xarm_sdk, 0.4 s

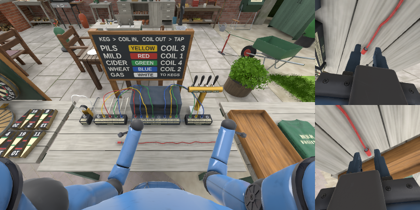R 449 -495 90, 8 -36 -93, 95 -24 17, 29. L 451 198 91, 8 37 -93, -95 -24 -18, 29. Base. Head 0 50. Camera 107 0 877, 64 0 -77, 0 -100 0
right.set_servo_cartesian([448.8, -494.6, 89.7, 169.4, 18.9, 72.2])
right.set_gripper_position(263)
left.set_servo_cartesian([451.3, 198.5, 90.7, -169.0, 19.2, -72.4])
left.set_gripper_position(263)
base.move(0.0, 0.0, 0.0)
head.move(-0.1, 50.4)

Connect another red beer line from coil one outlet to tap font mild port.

right.set_servo_cartesian([440.6, -509.6, 73.8, 176.0, 31.8, 83.7])
left.set_servo_cartesian([442.9, 236.1, 74.8, -175.7, 32.4, -84.3])
base.move(-0.2, -0.1, 0.0)
head.move(0.0, 50.4)
